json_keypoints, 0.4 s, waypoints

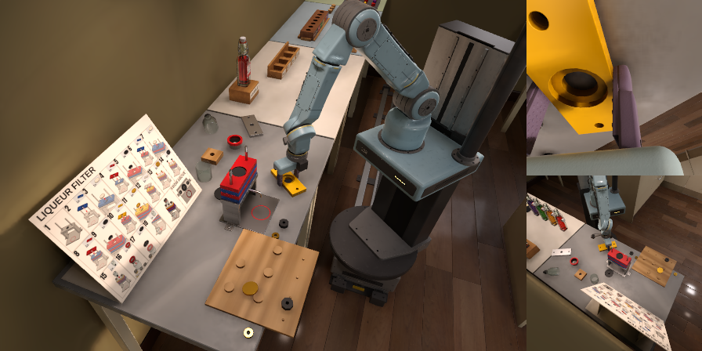R 492 -55 864, -1 0 -100, -100 -2 1, 55. Base. Camera 1024 636 1689, -37 -62 -69, -87 50 1
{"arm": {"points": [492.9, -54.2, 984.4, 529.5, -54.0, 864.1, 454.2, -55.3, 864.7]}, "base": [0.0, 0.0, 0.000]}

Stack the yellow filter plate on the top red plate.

{"arm": {"points": [493.8, -54.7, 1014.8, 525.7, -54.6, 894.5, 460.1, -55.7, 895.0]}, "base": [-0.2, -0.1, 0.000]}
